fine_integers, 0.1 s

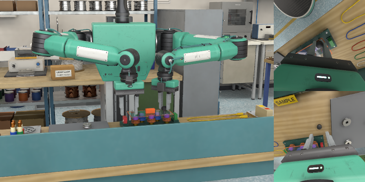R 637 -46 105, -1 0 -100, 6 -100 0, 44. L 491 131 77, 0 0 -100, 64 77 0, 24. Base. Camera 1965 -222 500, -96 15 -23, 15 99 0
63726,-4570,10462,-31389,-1013,82,4372,49086,13074,7672,10664,29542,-22,2414,0,0,0

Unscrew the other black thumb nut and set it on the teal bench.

63739,-4541,10473,-31395,-1014,85,4372,49072,13022,7683,3065,31265,-27,0,2,2,4
